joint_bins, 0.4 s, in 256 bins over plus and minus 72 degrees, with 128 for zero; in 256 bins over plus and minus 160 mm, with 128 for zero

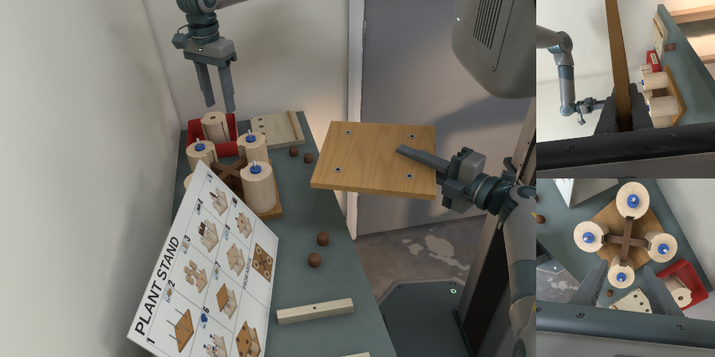R joints 72 39 -74 99 76 -97 4, 622 -225 296, 0 0 -100, 80 -60 0, 60. L joints 13 34 -113 124 -91 -60 3, 203 -60 213, 65 -76 0, -1 0 -100, 15. Torso joints 912. Base. Camera 434 669 768, 8 -77 -63, -99 -1 -12

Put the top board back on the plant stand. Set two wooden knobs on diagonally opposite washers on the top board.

128 128 128 128 128 128 128 120 133 118 139 123 144 127 124 0 128 128 128 128
